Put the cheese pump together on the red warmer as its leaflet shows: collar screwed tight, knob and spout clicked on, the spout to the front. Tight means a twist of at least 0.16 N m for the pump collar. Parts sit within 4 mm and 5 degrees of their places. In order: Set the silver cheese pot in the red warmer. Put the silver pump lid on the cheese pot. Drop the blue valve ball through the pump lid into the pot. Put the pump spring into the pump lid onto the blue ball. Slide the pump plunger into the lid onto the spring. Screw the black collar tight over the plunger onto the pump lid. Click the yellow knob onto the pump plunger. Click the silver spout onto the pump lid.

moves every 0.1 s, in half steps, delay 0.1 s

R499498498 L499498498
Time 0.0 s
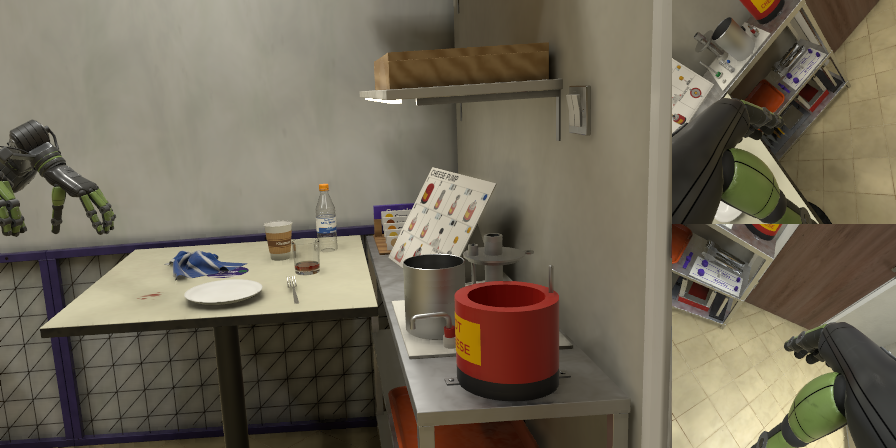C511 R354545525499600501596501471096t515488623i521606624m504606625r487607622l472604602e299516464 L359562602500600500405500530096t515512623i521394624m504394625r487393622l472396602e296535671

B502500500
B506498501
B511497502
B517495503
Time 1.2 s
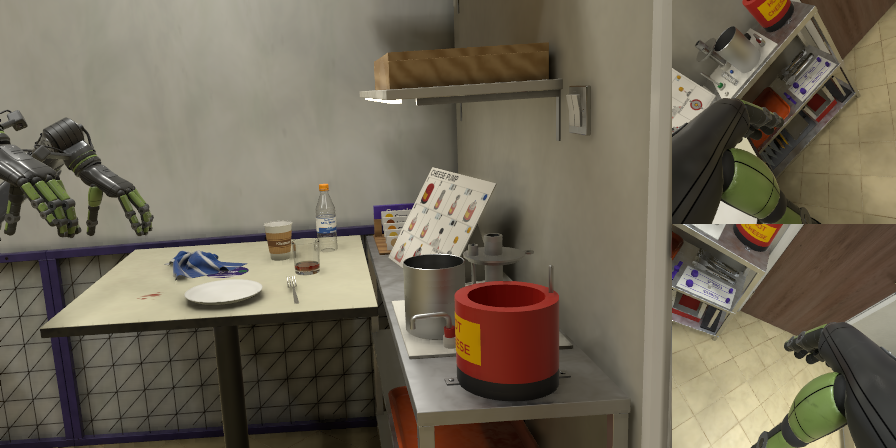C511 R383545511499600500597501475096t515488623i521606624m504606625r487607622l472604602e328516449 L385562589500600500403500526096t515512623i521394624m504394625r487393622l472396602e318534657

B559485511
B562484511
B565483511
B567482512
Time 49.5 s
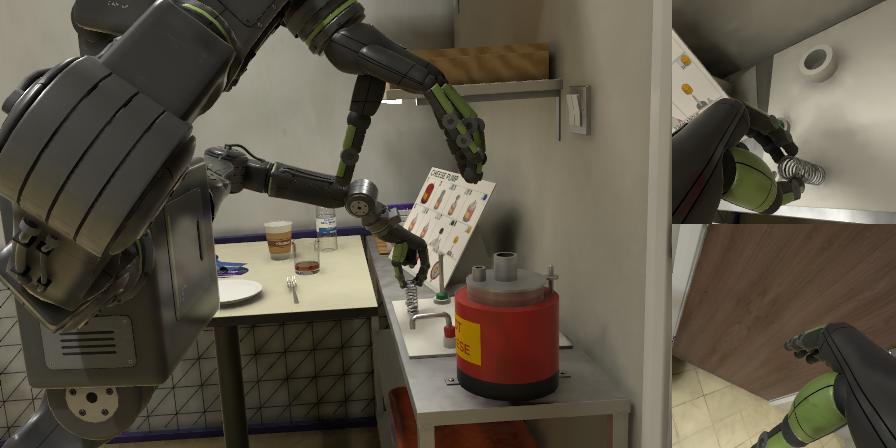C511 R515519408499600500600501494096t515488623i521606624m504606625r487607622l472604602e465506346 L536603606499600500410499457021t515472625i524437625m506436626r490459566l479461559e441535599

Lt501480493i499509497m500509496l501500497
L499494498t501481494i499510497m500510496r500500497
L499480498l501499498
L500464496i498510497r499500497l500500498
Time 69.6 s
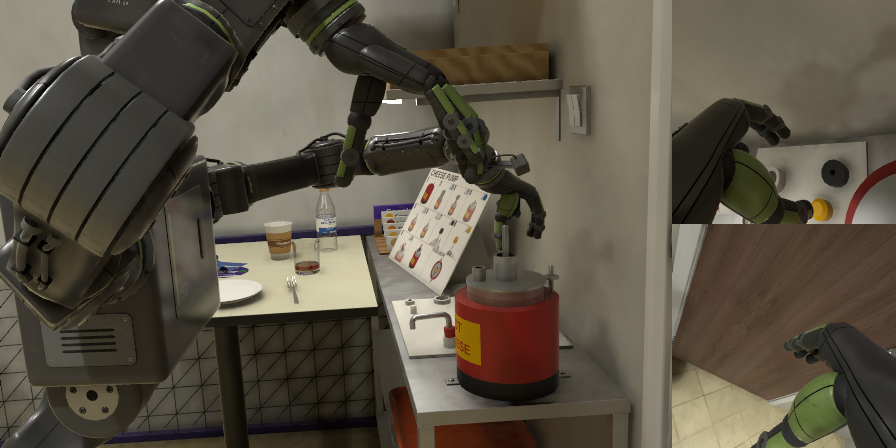C511 R515519408499600500600501494096t515488623i521606624m504606625r487607622l472604602e465506346 L580572549503599513416510447068t515495624i523412625m507412625r490460566l479461559e495534575

L518592538491484500500
L520586537491484500500
L516588534489484501500
L514584526491486500500
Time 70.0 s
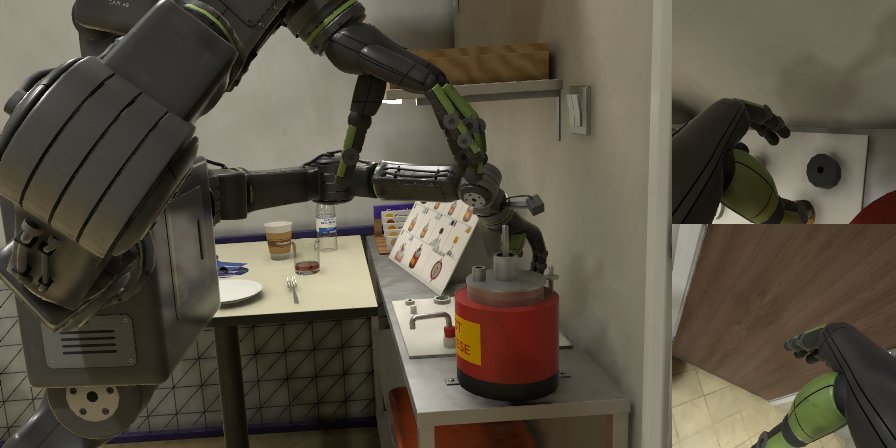C511 R515519408499600500600501494096t515488623i521606624m504606625r487607622l472604602e465506346 L585593557501600506423505437068t515495624i523412625m507412625r490460566l479461559e496542574

L508564514493488499500
L500542504496492500500
L498518501
hold
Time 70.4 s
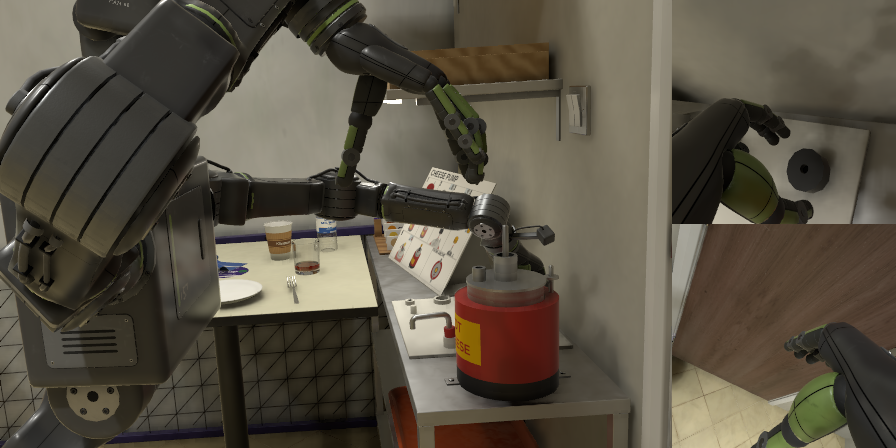C511 R516519408499600500600501494096t515488623i521606624m504606625r487607622l472604602e465506346 L587608561500600500429500430068t515495624i523412625m507412625r490460566l479461559e498548572

hold
hold
hold
L499516503
L500534504
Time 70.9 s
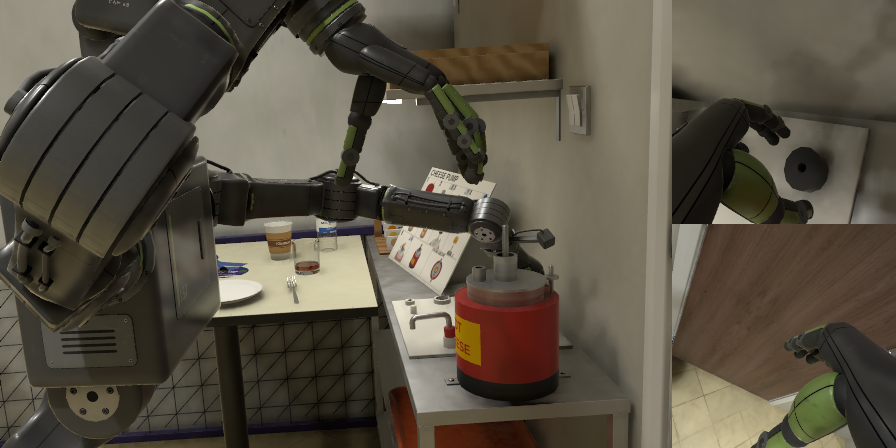C511 R515519408499600500600501494096t515488623i521606624m504606625r487607622l472604602e465506346 L587609561500600500429500430068t515495624i523412625m507412625r490460566l479461559e498549571

L500540504
L500534500e504512491
L499520498e502504495
Le503502496
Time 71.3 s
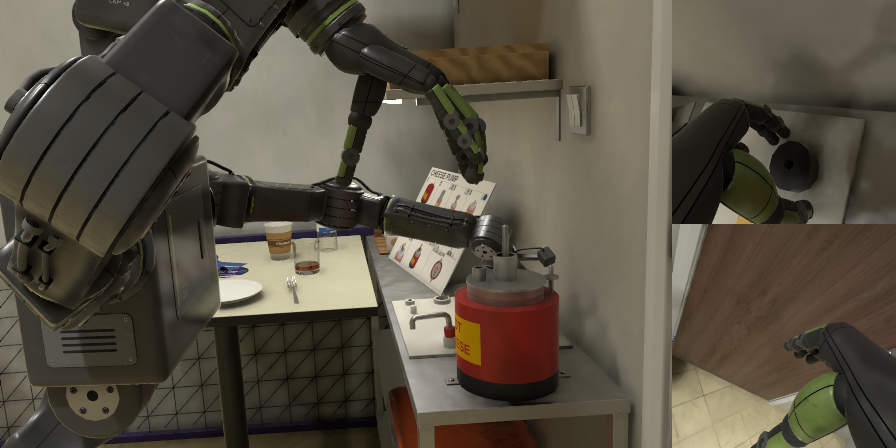C511 R516519408499600500600501494096t515488623i521606624m504606625r487607622l472604602e465506346 L587617562500600500429500430068t515495624i523412625m507412625r490460566l479461559e498552570

hold
Lt500494500i500505500m500505500
hold
Lt500494500i500505500m500505500
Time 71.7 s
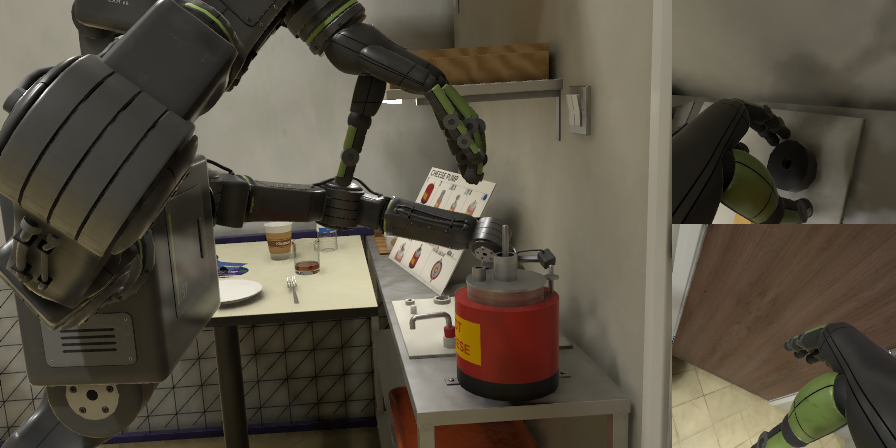C511 R515519408499600500600501494096t515488623i521606624m504606625r487607622l472604602e465506346 L587618562500600500429500430062t515492624i523415625m506415625r490460566l479461559e498552570

Lt500495500i500505500m500505500
Lt500496500i500505500m500505500
Lt500496500i500505500m500505500
Lt500496500i500505500m500505500
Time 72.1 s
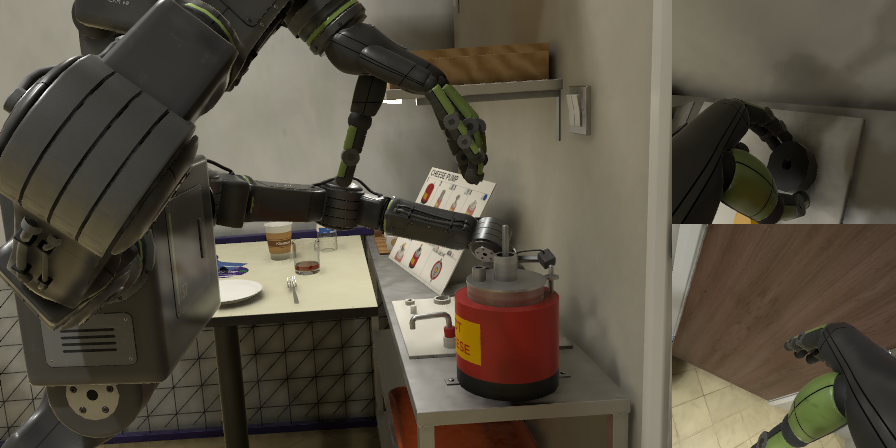C511 R515519408499600500600501494096t515488623i521606624m504606625r487607622l472604602e465506346 L588618562500600500429500430050t515486624i523421625m506421625r490460566l479461559e498552570

Lt500496500i500505500m500505500
Lt500499500i500501500m500501500
Lt501486498i500506499m500505498r500500498l500500499
Lt502472494i499512498m499511497r500500497l501500497
Lt503464490i498517496m499516495
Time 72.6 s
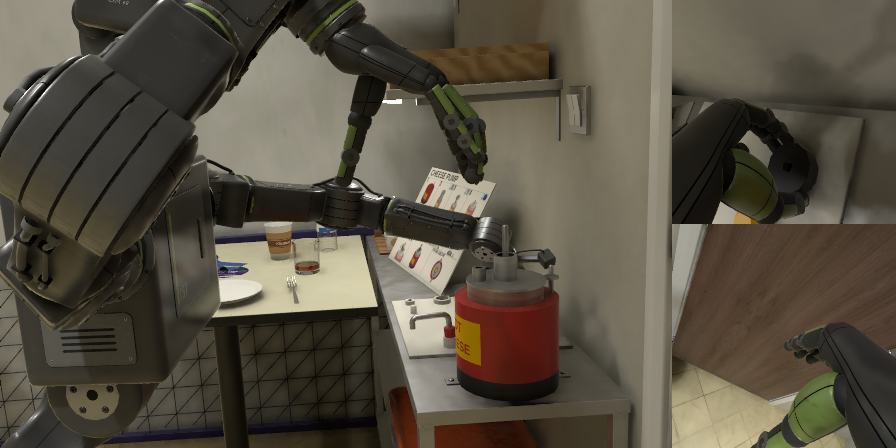C511 R515519408499600500600501494096t515488623i521606624m504606625r487607622l472604602e465506346 L588618562500600500429500430044t515483624i524424625m506424625r490460564l479461558e498552570

L497494499r500500497l501499497
L497476499499496498500t503464489i498520495m500518494r500500497
L497452495499494498500l500500498
L490426482500490500500r500500497l500500498
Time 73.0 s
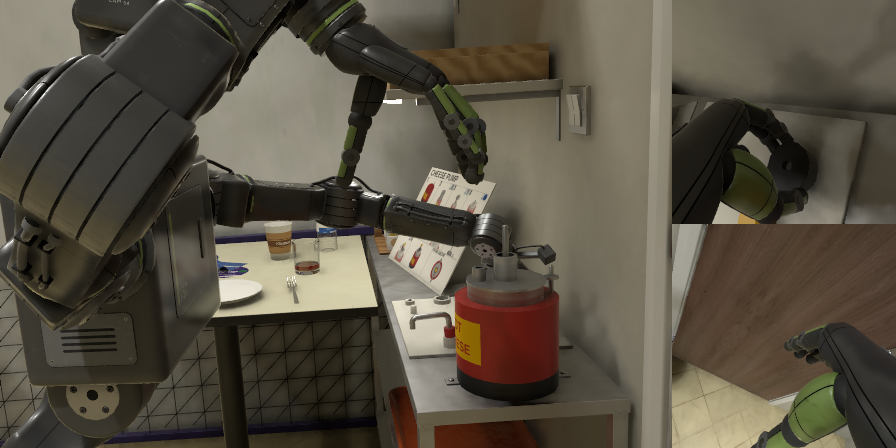C511 R516519408499600500600501494096t515488623i521606624m504606625r487607622l472604602e465506346 L587614562500600500430500428043t515483624i523424625m506425625r491460561l479460555e498552570

L484406470500486500500e505462502
L480396463500486500500m500517495r499499497l500499498e509452500
L480396463501484502500
L481394465499484503500
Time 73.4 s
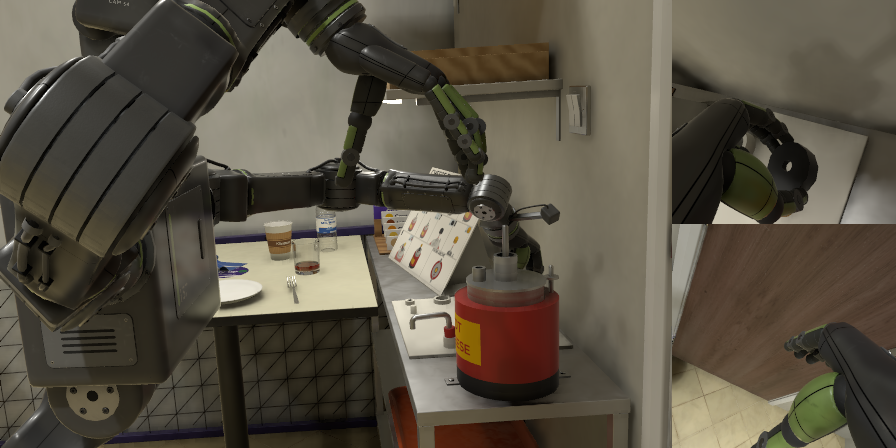C511 R515519408499600500600501493096t515488623i521606624m504606625r487607622l472604602e465506346 L584595555501600500438500422043t515483624i524424625m506425625r490459558l479460553e499543571

L485390465498486501500r500499498l500499499
L484392466500486500500
L481394465500486500500
L480396459500486500500e520450469
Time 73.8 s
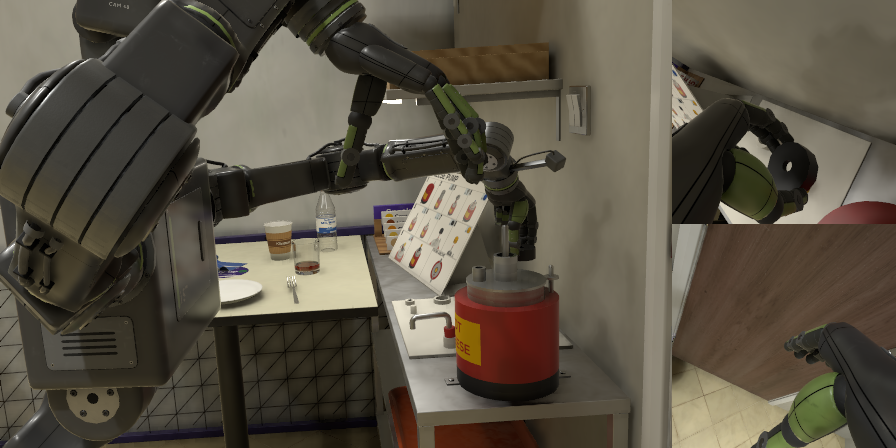C511 R516519408499600500600501494096t515488623i521606624m504606625r487607622l472604602e465507346 L580568547501600500448500415043t515483624i524424625m506425625r490458556l478459551e502533567

L476402452501488502500e518446465
L468414438501488502500e512438464
L463430427500488500500e510432460
L456452419500488500500e503436464
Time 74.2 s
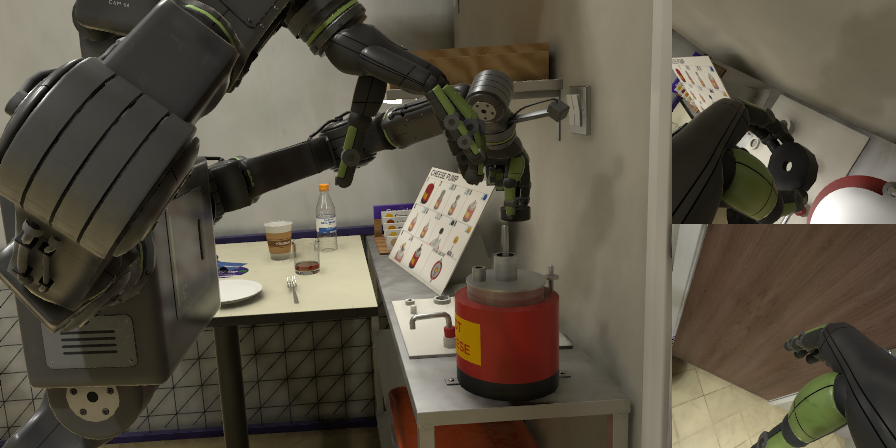C511 R516519408499600500600501494096t515488623i521606624m504606625r487607622l472604602e465506346 L575552536500600500455500411043t515483624i524424625m506425625r490458556l478459551e505523561

L455478417498490501500e506446460
L466502437498492501500e501462472
L478514464e501478481
L490510485e503492489
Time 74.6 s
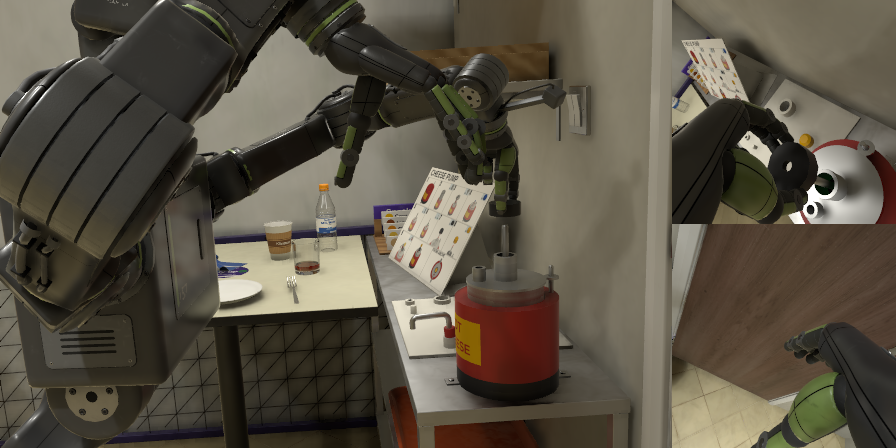C511 R515519407499600500600501494096t515488623i521606624m504606625r487607622l472604602e465506346 L566548521500600500462500408043t515483624i524424625m506425625r490458556l478459551e505511554

Le503498496
hold
hold
L498500501
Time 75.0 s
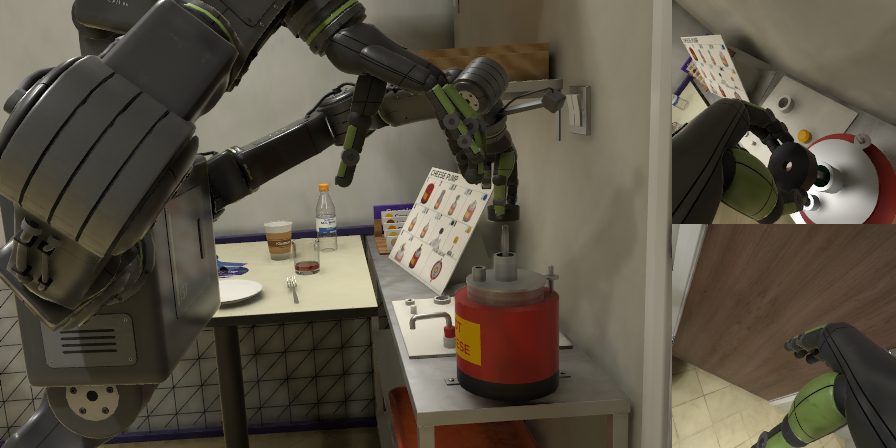C511 R515519408499600500600501494096t515488623i521606624m504606625r487607622l472604602e465506346 L566549520500600500462500408043t515483624i524424625m506425625r490458556l478459551e505510553

L498498501500498500500
L499500503
L501500502500500500500e499496498
L502502504e496490497
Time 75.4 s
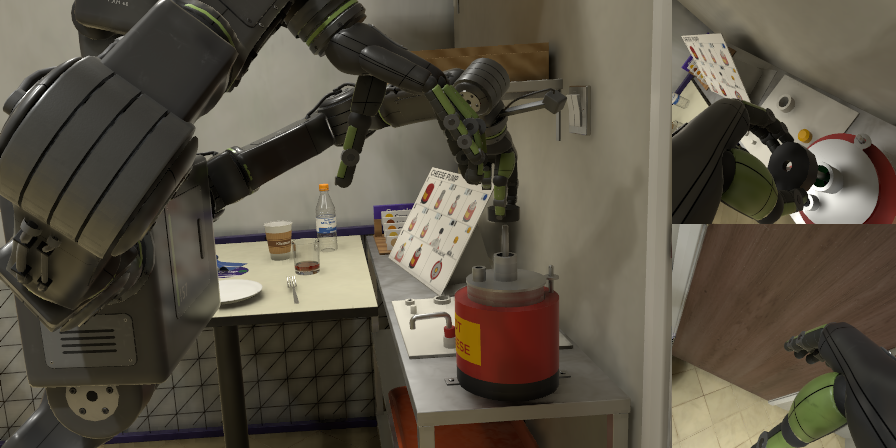C511 R515519407499600500600501494096t515488623i521606624m504606625r487607622l472604602e465506346 L566550520500600500463500407043t515483624i524424625m506425625r490458556l478459551e505510553

L501502502e495490498
L499506503e497494499
L498506501e496496502
L498508501e497494499
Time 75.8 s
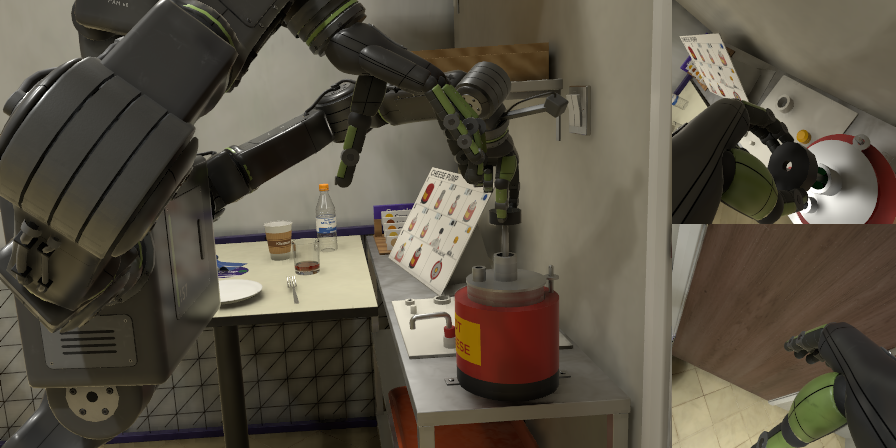C511 R515519407499600500600501494096t515488623i521606624m504606625r487607622l472604602e465506346 L566551520500600500462500407043t515483624i524424625m506425625r490458556l478459551e504508553

L498510501e497494499
L498508501e497494499
L498508501e498492496
L497506499e497494499
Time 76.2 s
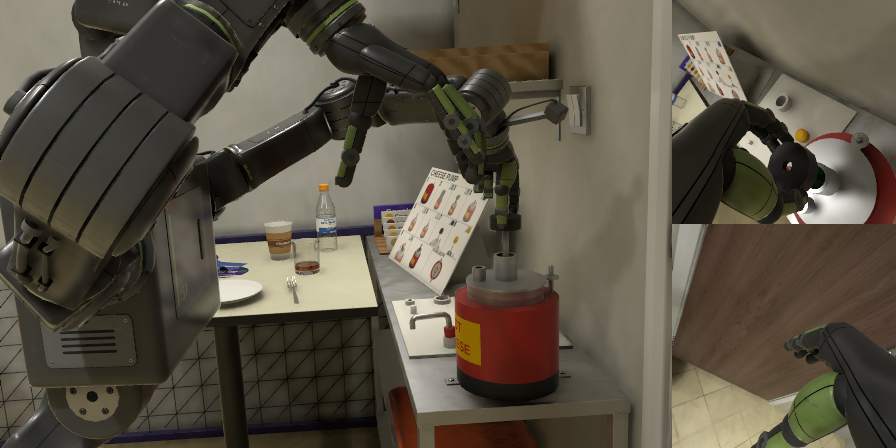C511 R515519407499600500600501494096t515488623i521606624m504606625r487607622l472604602e465506346 L567554520500600500462500407043t515483624i524424625m506425625r490458556l478459551e504507552

Le498498501
L498498501
Lt505464489r500499499l500500499
hold
L498506501497502499500t504466490i498519496m500516495e498498501
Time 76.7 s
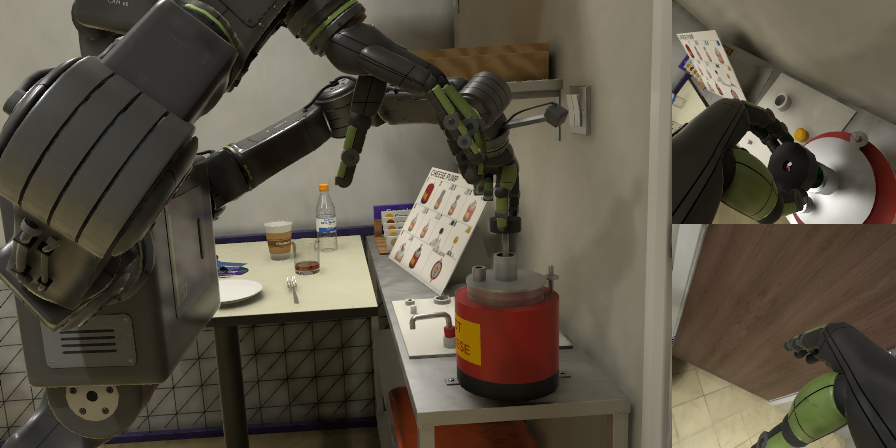C511 R515519407499600500600501494096t515488623i521606624m504606625r487607622l472604602e465506346 L567554520500600500462500407043t515483624i524424625m506425625r490458556l478459551e504506552

L497522499e497496499
L496536500t502468491i498517496m500515496e501500497
L497540499m500514496e506510499
L498536501t502469491e507514501
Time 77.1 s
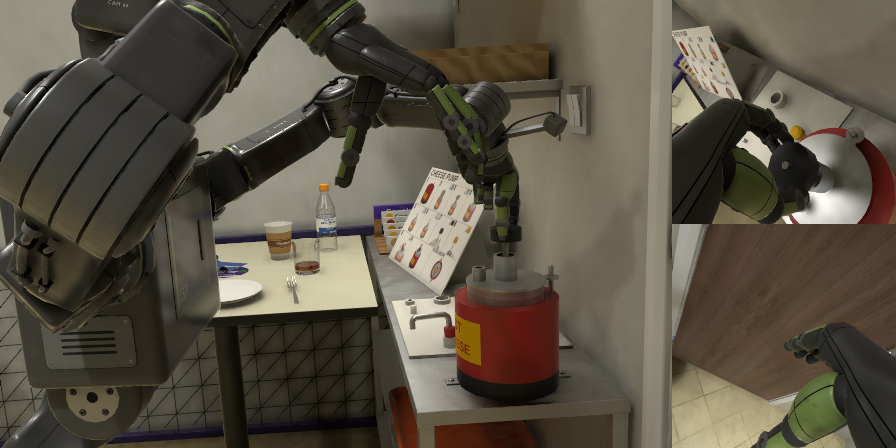C511 R515519407499600500600501494096t515488623i521606624m504606625r487607622l472604602e465506346 L566559520500600499462499408043t516483624i524424625m506425625r490457555l478459550e503506552

L498528501t502469492
L498518501500524500500
L498508501500566500500
L498504501497596499500
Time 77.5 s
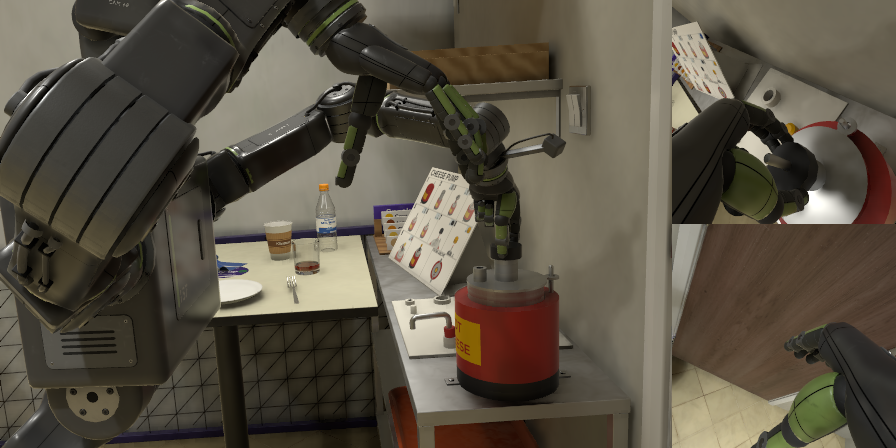C511 R515519407499600500600501494096t515488623i521606624m504606625r487607622l472604602e465506346 L566566520500600499455499411043t515483624i523425625m507425625r490457555l478459550e504508554

L499504503497608499500t502470492i499516497
L498504501500610500500
L498504501502608499500
L498504501499604498500e456530553
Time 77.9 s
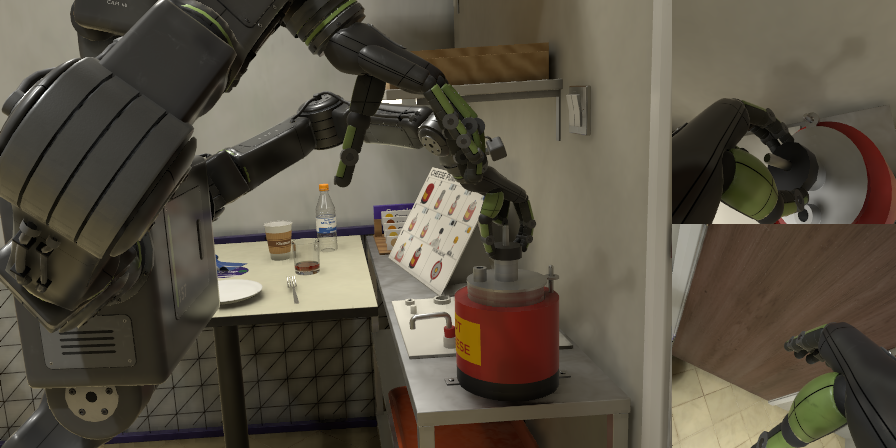C511 R515519408499600500600501494096t515488623i521606624m504606625r487607622l472604602e465506346 L567566520499600498406499466043t515483624i524425625m507425625r490457555l478459550e494513571

L498504501499596498500
L498504501499588498500
L497504499499586498500
L499504498499584498500
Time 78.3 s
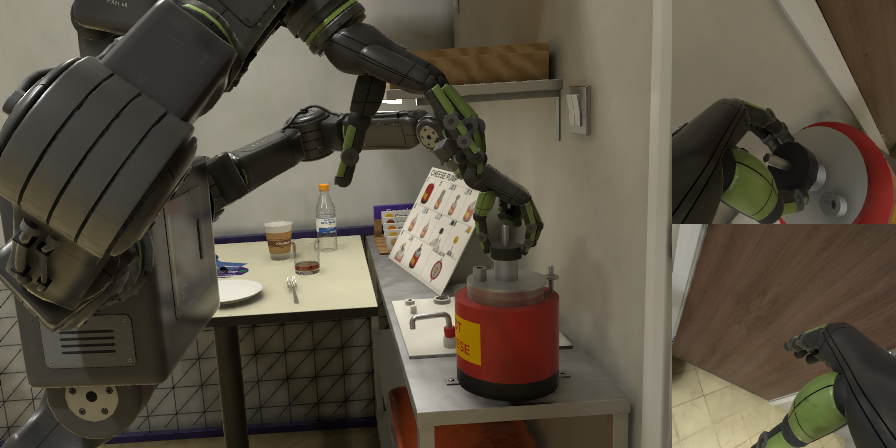C511 R515519408499600500600501494096t515488623i521606624m504606625r487607622l472604602e465506346 L567566520499600499407500537043t516483624i524424625m507425625r490457555l478459550e487520580

L499504498499586498500e525552491
L497504499502592499500e541560475
L497506499499586498500
L497504499497552499500
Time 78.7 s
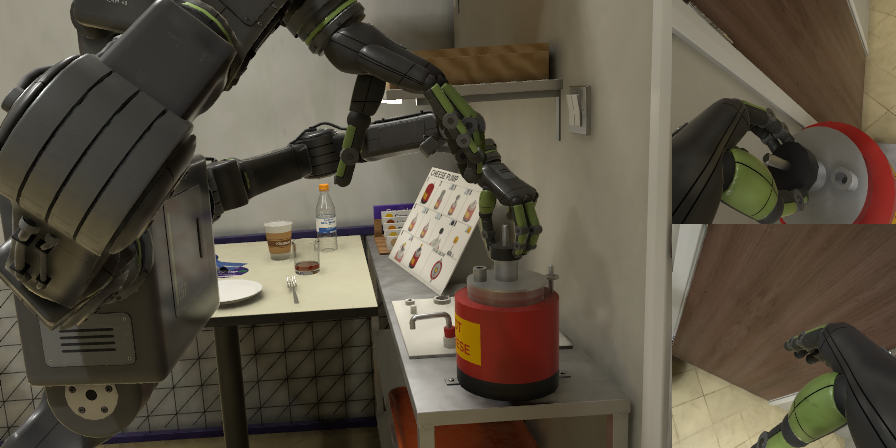C511 R515519408499600500600501494096t515488623i521606624m504606625r487607622l472604602e465506346 L567566520500600500449500586043t515483624i524425625m507425625r490457555l478459550e492529578

L497504499
hold
hold
Lt502480496i498510498m500509498
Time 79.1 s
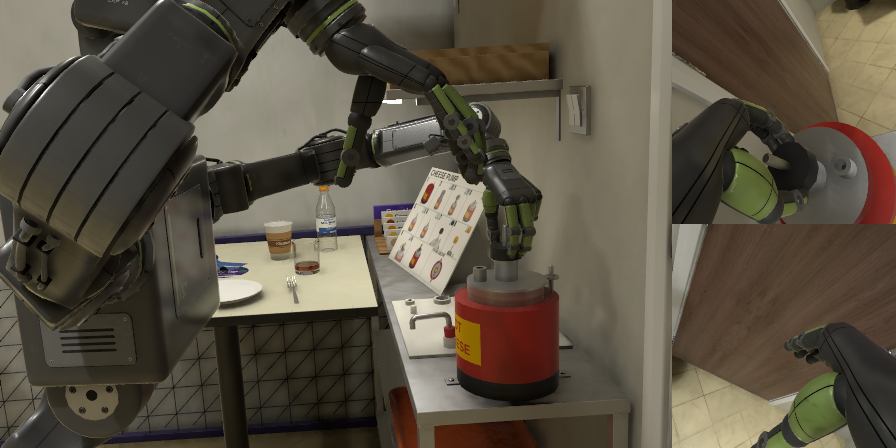C511 R515519408499600500600501494096t515488623i521606624m504606625r487607622l472604602e465506346 L567566520500600498469501595043t515483624i524425625m507425625r490457555l478459550e496531575

L497504499501502502500t500495500i500502500m500502500
Lt500501500i500498500m500499500
L498504501500496500500t500503500i500496500m500497500
L496504502500462500500t500506500i500494500m500493500r500500501l500500501
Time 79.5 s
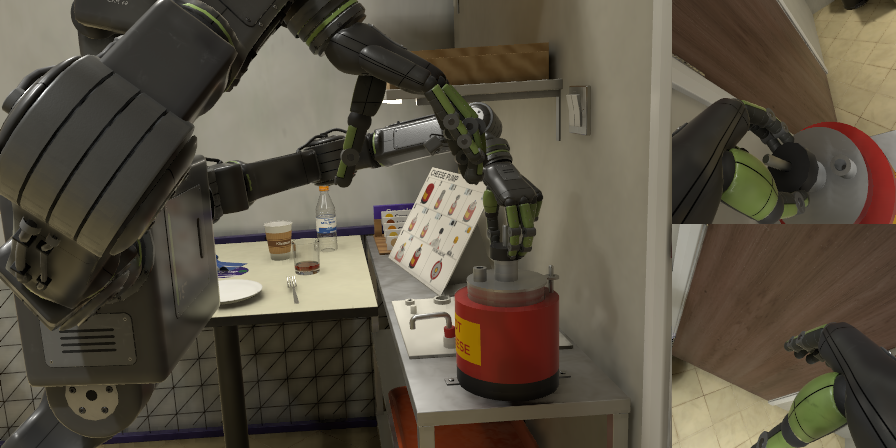C511 R515519407499600500600501494096t515488623i521606624m504606625r487607622l472604602e465506346 L567566519499600499469501595047t515486624i524423625m507424625r490457555l478459550e496531574

L496500502500426500500t500507500i500493500m500491500r500501504l500501503
L496496502500412500500t500504500i500496500m500495500r500503505l501503504e463474529
L497494499500410500500t499500500r500502506l501501504
L496496497498412501500t500498500m500501500
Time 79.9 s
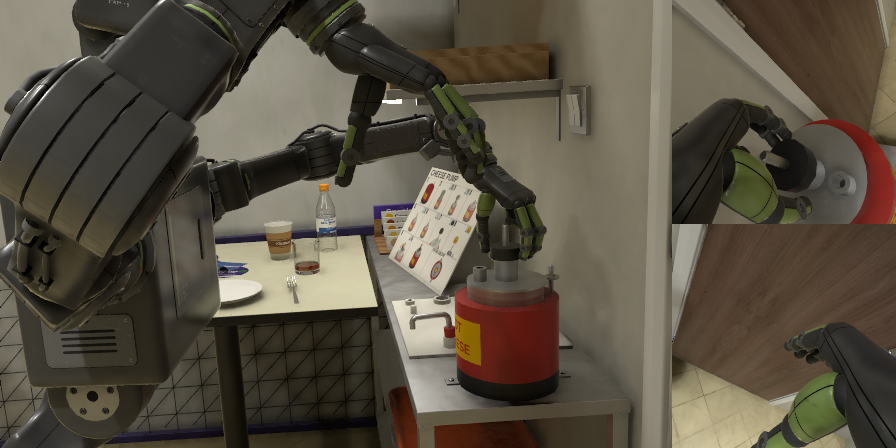C511 R515519408499600500600501494096t515488623i521606624m504606625r487607622l472604602e465506346 L567567520499600500425500566060t515492624i524416625m507416625r490460560l478461554e490529580

L499496498498412501500l500500502
L500498500501410502500r500500502l500500502
L499496498500406500500r500500502
L497496499500402500500r500500502l500500502e537472459
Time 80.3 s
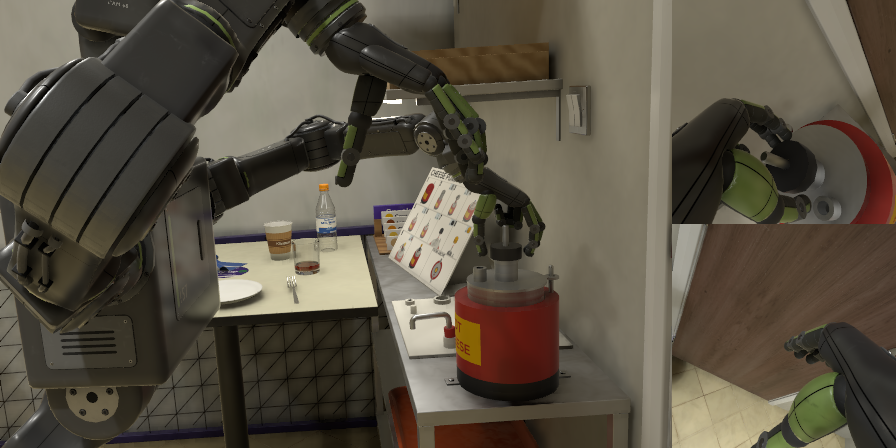C511 R516519408499600500600501494096t515488623i521606624m504606625r487607622l472604602e465506346 L567567520499600499400499505058t515490624i524416625m507416625r490460564l478460557e489524579

L497496499501402502500r500500502
L497498499501402502500
L497500499501402502500l501500501e550482429
L496498500499402503500
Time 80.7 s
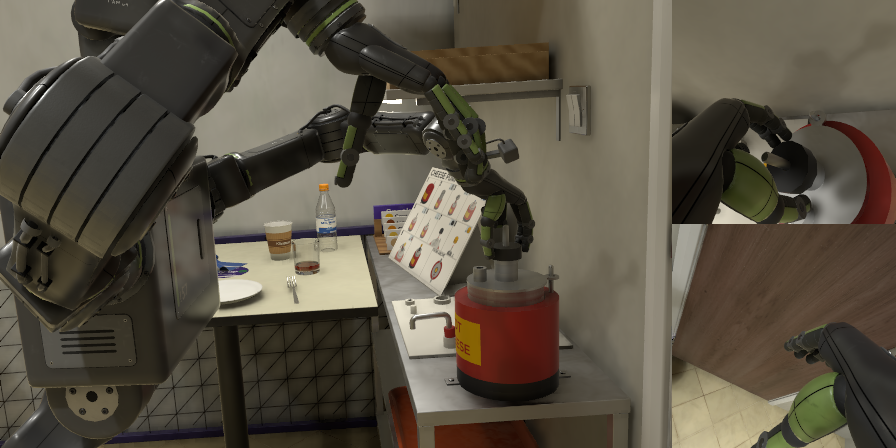C511 R515519407499600500600501494096t515488623i521606624m504606625r487607622l472604602e465506346 L566567520500600498423499437058t515490624i524416625m507417625r490460566l478461559e499519568

L496498500499404503500t500499500i500501500m500501500e541466416
L495500498501404502500t500495500i500505500m500505500e528444410
L497494499501404502500e525454407
L497494499500428500500t500496500i500505500m500505500
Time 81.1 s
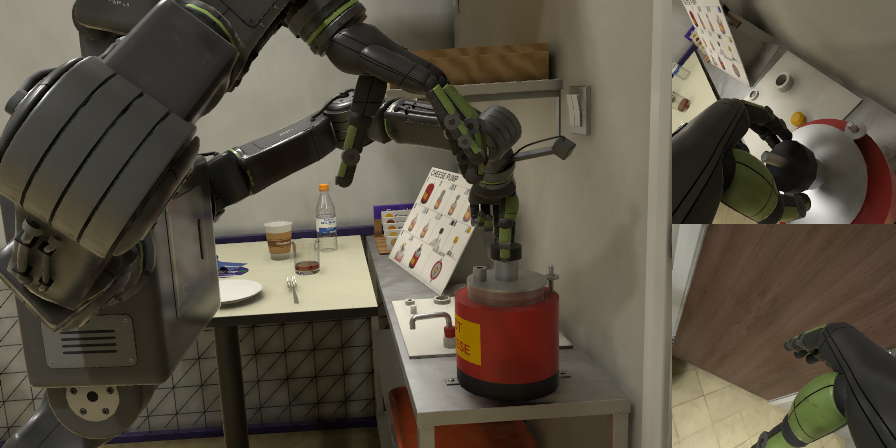C511 R515519407499600500600501494096t515488623i521606624m504606625r487607622l472604602e465506346 L566567520500600498494498400051t515486625i524420625m507420625r490460566l479461559e508509546

L498496501500468500500t500496500i500505500m500505500
Lt500496500i499500500m500501500
Lt500499500i499501500m500501500
Lt501491499i499504500m499504499r500500499l500500499
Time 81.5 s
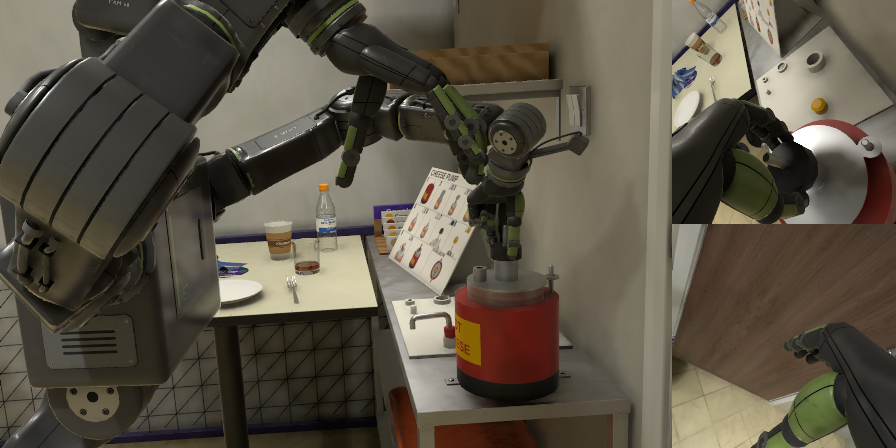C511 R516519407499600500600501494096t515488623i521606624m504606625r487607622l472604602e465506346 L566566520500600498509498400048t515485625i524422626m507422626r490460566l479461559e509510543

Lt501483497i499509499m499508498r500500497l500500497
Lt501479496i499510498m499509497
L496500502r500500497l501500497
L496500502t501479496i499512498m500511498r500500497
Lm500510498r500500497l501499498
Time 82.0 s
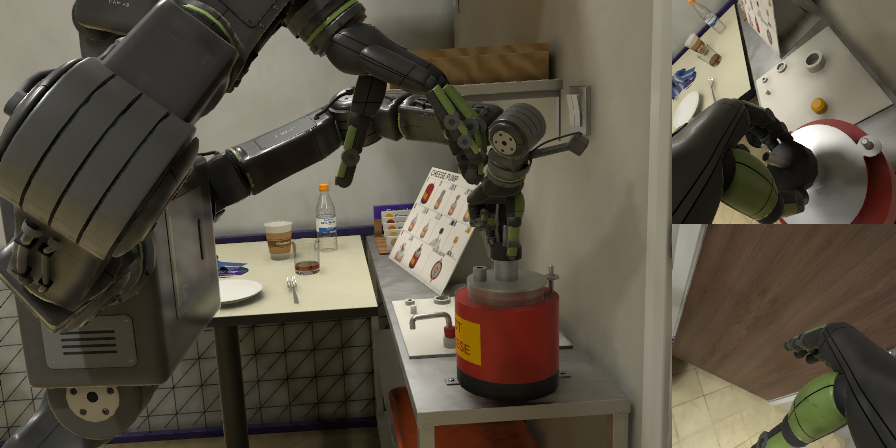C511 R516519407499600500600501494096t515488623i521606624m504606625r487607622l472604602e465506346 L566566520500600498508498400045t515483624i524423625m506424625r490460563l479461556e509510543

Lr500500497l500500498
hold
L498500501500510500500r500499497l500500498
L499500503500550500500e482484530
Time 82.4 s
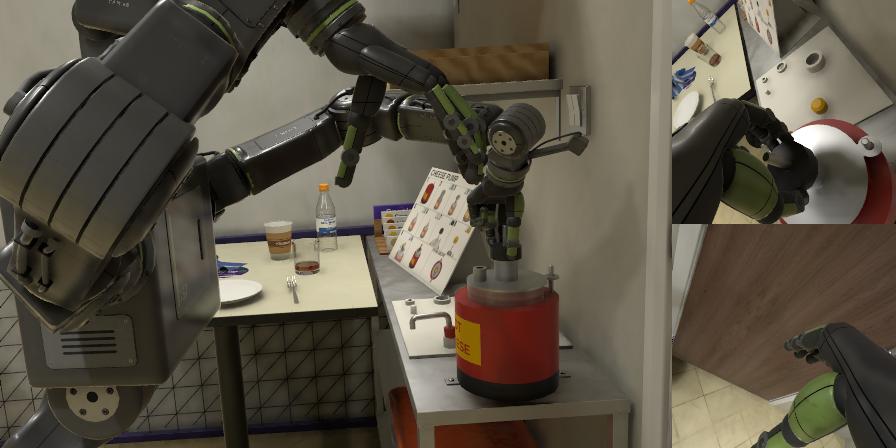C511 R515519407499600500600501494096t515488623i521606624m504606625r487607622l472604602e465506346 L566566520500600498508498400044t515484624i524424625m506424625r490460559l479460553e509510543

L499500503499590498500
L497500504499608498500t500479496r499499499l500499499
L499500503499610498500e451500586
L499500503501610497500
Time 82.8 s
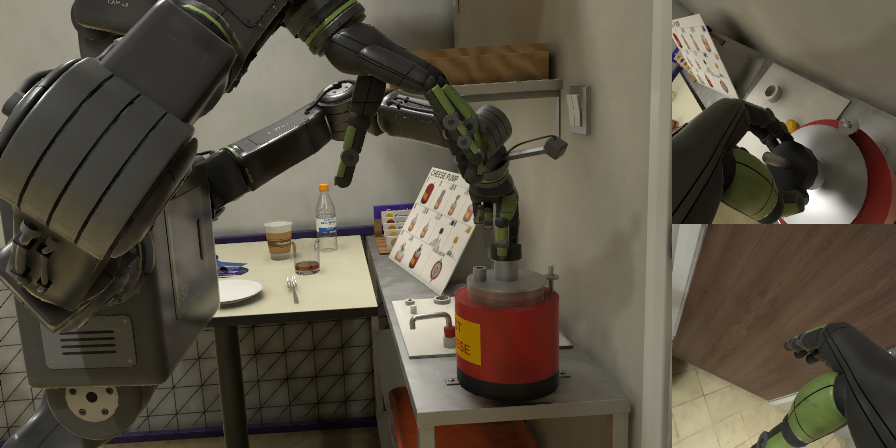C511 R515519407499600500600501494096t515488623i521606624m504606625r487607622l472604602e465506346 L566567520499600498454498411044t515483624i524424625m506424625r490459557l479460552e503507555

L498500501501610497500r500499499l500499499
L498500501499608498500e448532576
L498500501499604498500
L498500501499596498500
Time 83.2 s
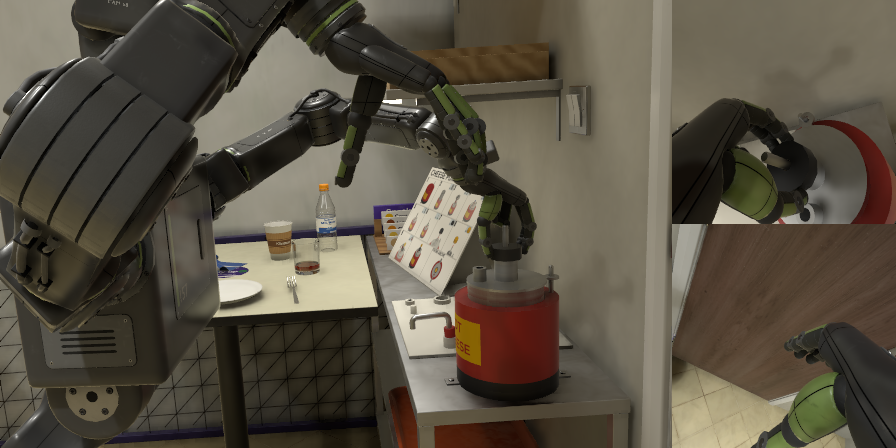C511 R515519408499600500600501494096t515488623i521606624m504606625r487607622l472604602e465506346 L566567520499600499403499474044t515483624i524424625m506424625r490458556l478458551e492511572

L498500501499588498500
L498500501499584498500e487524518
L498500501499582498500
L498500501499582498500e514548501
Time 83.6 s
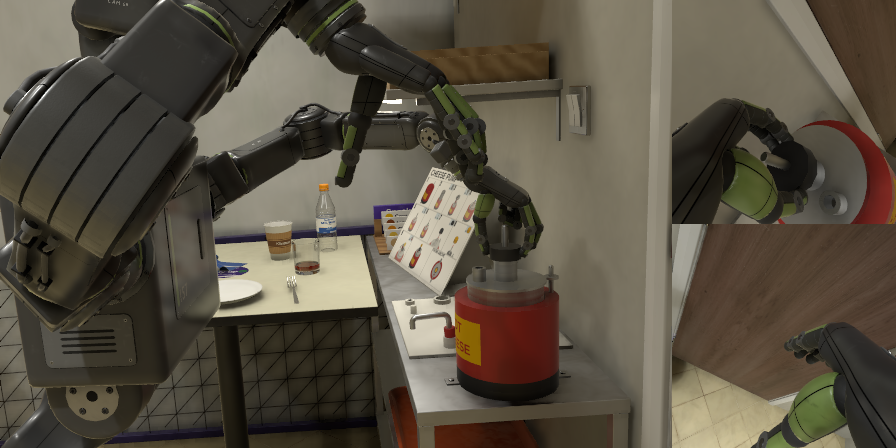C511 R515519408499600500600501494096t515488623i521606624m504606625r487607622l472604602e465506346 L566567520499600499409499542044t514483624i524424625m506424625r490458556l478458551e487518580

L498498501499586498500e531566490
L498498501499592498500e545566473
L498500501499578498500t500488498i499506499m500506498
L498500501499540498500t500499500i500501500m500501500
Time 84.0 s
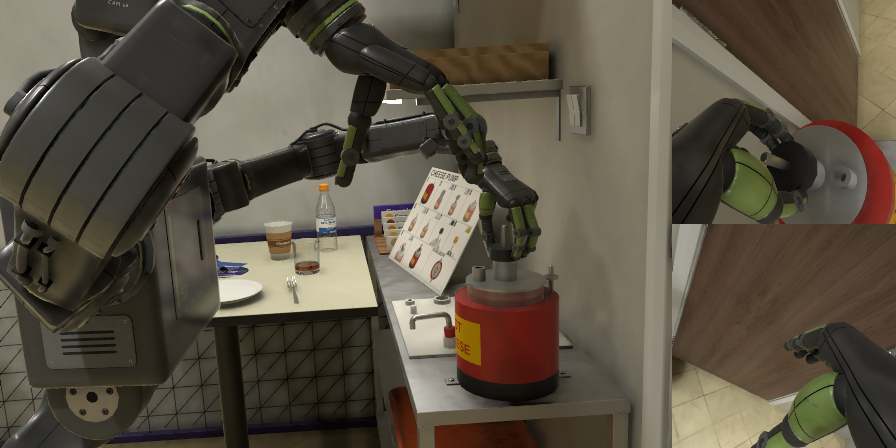C511 R515519408499600500600501494096t515488623i521606624m504606625r487607622l472604602e465506346 L566566520500600499453500588044t514483624i524424625m506424625r490458556l478458551e493530577

L498498501500512500500t500502500i500498500m500498500
Lt500504500i500496500m500496500
L498500501500484500500t500506500i500494500m500494500r500501502l500501501
L498500501500444500500m500495500r500501504l500502504
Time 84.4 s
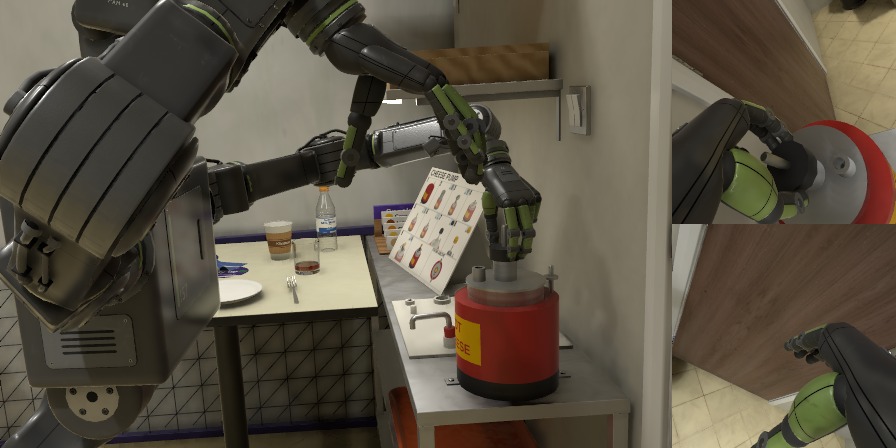C511 R515519408499600500600501494096t515488623i521606624m504606625r487607622l472604602e465506346 L566567520499600499469501595051t515487624i524420625m506420625r490458556l478458551e495532575

L498498501500416500500t500502500i500498500l500501503
L497494499500410500500r500501506l501501505
L497496499500412500500
L499498498498412501500m501500500r500500504l500500503
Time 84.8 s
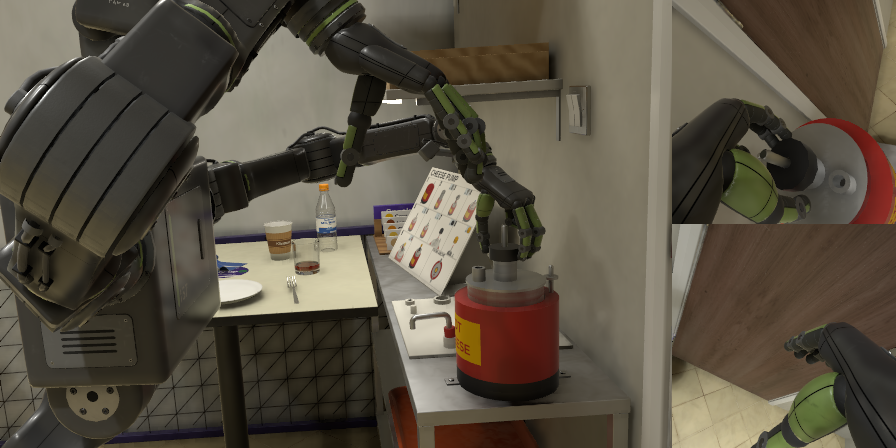C511 R515519408499600500600501494096t515488623i521606624m504606625r487607622l472604602e465506346 L566567520499600499426500567058t515490624i524417625m506416625r490459561l478460555e489529581

L499498498498412501500r500500502l500500502
L499496498501408502500r500500502
L497498499501404502500e536472462
L499496498500404500500l501500501
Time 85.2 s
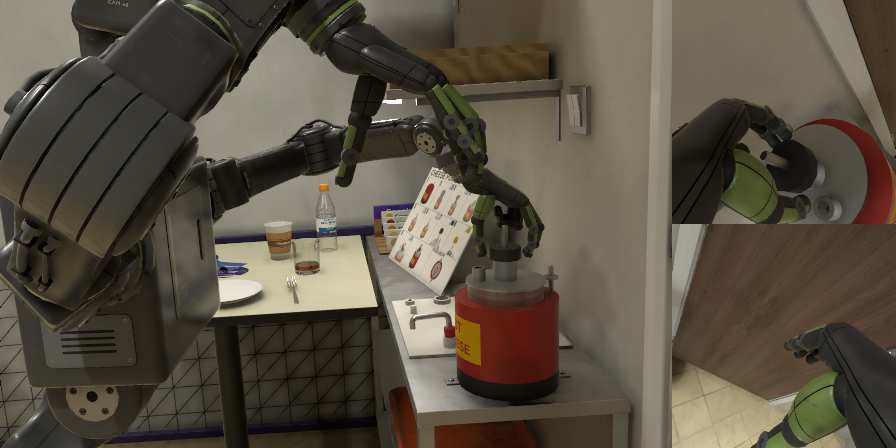C511 R516519408499600500600501494096t515488623i521606624m504606625r487607622l472604602e465506346 L566567520499600499400499497058t515490624i524417625m507416625r490460566l478460558e492524577

L497496499500404500500
L497498499501402502500e552480433
L498500501501402502500
L497500499501402502500e547478422
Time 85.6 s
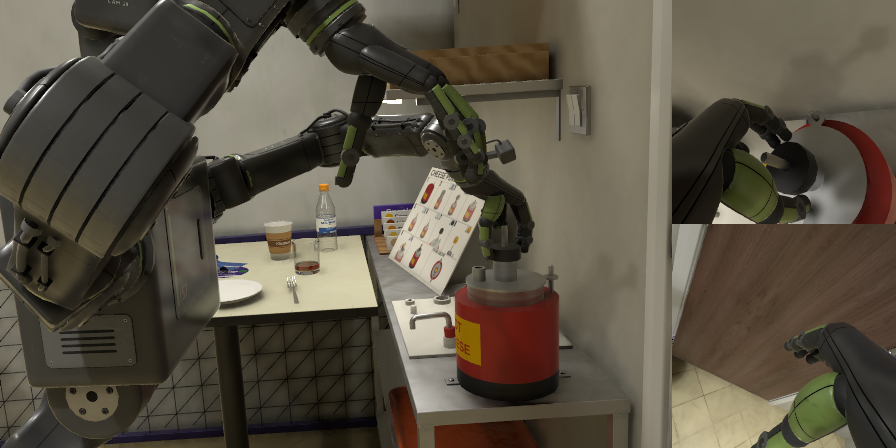C511 R515519408499600500600501494096t515488623i521606624m504606625r487607622l472604602e465506346 L566567520500600498427499431058t515490624i524417625m507416625r490460566l479460559e503520563

L495502498500402504500t500495500i500505500m500505500e537456414
L497498499499404503500e527442408
L497494499500410500500t500495500i500505500m500505500e520452412
L498492501500444500500t500496500i500505500m500505500
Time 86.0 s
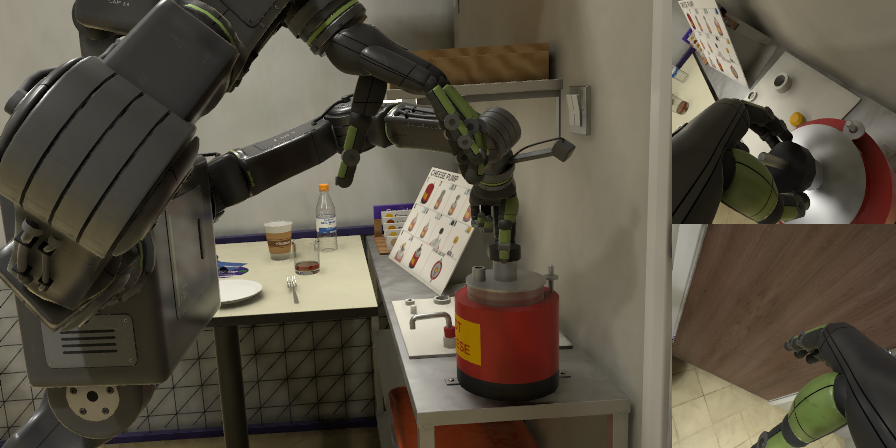C511 R516519407499600500600501494096t515488623i521606624m504606625r487607622l472604602e465506346 L566568520499600498483498401051t515486624i524420626m507420625r490460566l479460559e508512549

L498496501500482500500t500496500i500505500m500505500
L496500502500498500500t501497500i500502500m500502500e501496493
Lt502489498i499504499m499505498r500500498l500500498
Lt502481496i499508498m499508497r500500497
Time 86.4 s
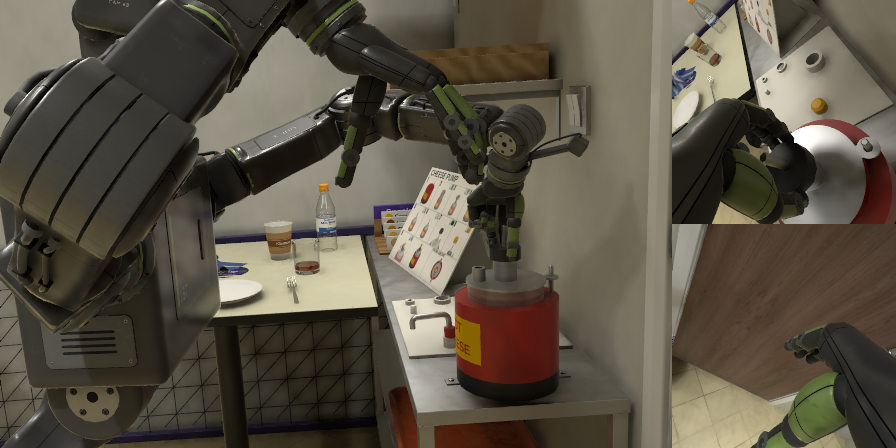C511 R515519408499600500600501494096t515488623i521606624m504606625r487607622l472604602e465506346 L566567520500600498509498400047t514485625i524424626m507423626r490460566l479460559e509509542

L498498501500508500500t502480496i499509498m499509497r500500497l500500497
L499498503500546500500t502479496i499511498m500510497r500500497
L500498504499588498500m500510498r500500497l501499498
L497498504499606498500t501480497r500500497l501499498e457486580
